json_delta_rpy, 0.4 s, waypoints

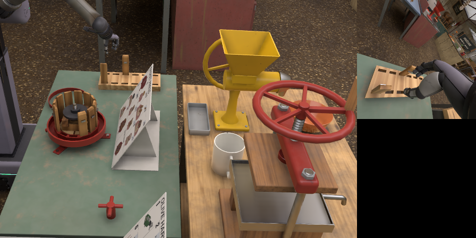R 542 -136 221, -5 3 -100, 54 84 0, 42, tips 13 13 105, 20 67 106, 5 68 106, -8 34 56. Base. Camera 756 -2003 1225, 6 79 -60, 100 -3 6

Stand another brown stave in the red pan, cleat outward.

{"arm": {"position": {"x": -35.2, "y": -4.4, "z": -54.6}, "rotation": {"roll": -1.4, "pitch": -3.0, "yaw": 33.0}, "grip": 0.33, "thumb": {"thumb_x": 0.0, "thumb_y": 7.6, "thumb_z": -0.5}, "index": {"index_x": 0.0, "index_y": -8.1, "index_z": -0.6}, "middle": {"middle_x": 0.0, "middle_y": -8.4, "middle_z": -1.0}, "ring": {"ring_x": 0.0, "ring_y": 0.0, "ring_z": -0.6}}, "base": {"forward": -0.1, "left": 0.1, "turn_left": 0.0}}
